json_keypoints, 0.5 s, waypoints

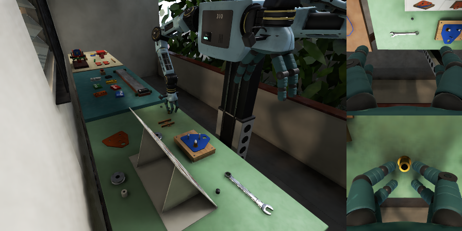R 197 -283 21, 0 0 -100, 2 -100 0, 25, tips 19 -21 131, 19 21 131, -19 20 131, -19 -20 131. L 303 420 451, 0 0 -100, 0 -100 0, 112, tips 19 66 131, 19 -66 131, -19 -66 131, -19 66 131. Base. Camera 705 696 620, -40 -76 -50, -88 48 -2
{"right": {"points": [197.0, -282.9, 140.7, 197.0, -260.2, 20.7, 198.0, -305.3, 20.7], "thumb": [18.8, -20.7, 130.8], "index": [18.6, 20.6, 131.1], "middle": [-18.6, 20.5, 131.3], "ring": [-18.6, -20.1, 131.3]}, "left": {"points": [302.7, 419.7, 571.1, 302.5, 354.0, 451.0, 302.6, 485.7, 451.2], "thumb": [18.6, 66.1, 131.0], "index": [18.6, -66.1, 131.0], "middle": [-18.6, -66.1, 131.0], "ring": [-18.6, 66.1, 131.0]}, "base": [0.0, 0.0, 0.000]}

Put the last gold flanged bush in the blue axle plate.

{"right": {"points": [196.3, -283.6, 139.5, 196.6, -265.2, 19.5, 197.4, -301.5, 19.5], "thumb": [18.8, -16.7, 130.8], "index": [18.6, 15.6, 131.1], "middle": [-18.6, 14.5, 131.3], "ring": [-18.6, -14.1, 131.3]}, "left": {"points": [302.4, 419.6, 571.1, 302.2, 353.9, 451.0, 302.3, 485.6, 451.2]}}
